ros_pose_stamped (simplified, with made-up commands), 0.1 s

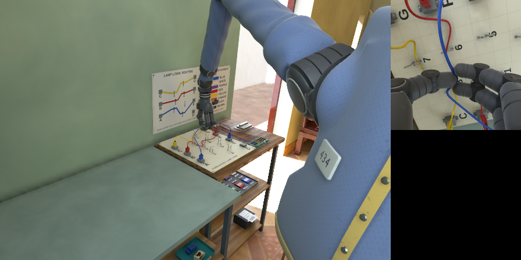R 203 -1071 108, -6 -3 -100, -40 91 0, 0, tips 0 -11 159, 15 7 160, -15 6 160. Base. Camera 399 287 684, -10 -91 -40, -100 9 5
pose: {position: {x: 0.2028, y: -1.0709, z: 0.1084}, orientation: {x: 0.206, y: -0.978, z: 0.009, w: 0.034}}
gripper: {position: 0.0000}
thumb: {thumb_x: 0.0000, thumb_y: -0.0106, thumb_z: 0.1586}
index: {index_x: 0.0152, index_y: 0.0067, index_z: 0.1601}
middle: {middle_x: -0.0152, middle_y: 0.0060, middle_z: 0.1598}
base: {forward: 0.0000, left: 0.0000, turn_left: 0.000}

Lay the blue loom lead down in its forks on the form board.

pose: {position: {x: 0.1844, y: -1.0464, z: 0.1170}, orientation: {x: 0.194, y: -0.980, z: 0.009, w: 0.038}}
thumb: {thumb_x: 0.0000, thumb_y: -0.0060, thumb_z: 0.1559}
index: {index_x: 0.0152, index_y: 0.0026, index_z: 0.1577}
middle: {middle_x: -0.0152, middle_y: 0.0027, middle_z: 0.1582}
base: {forward: 0.0000, left: 0.0001, turn_left: 0.000}
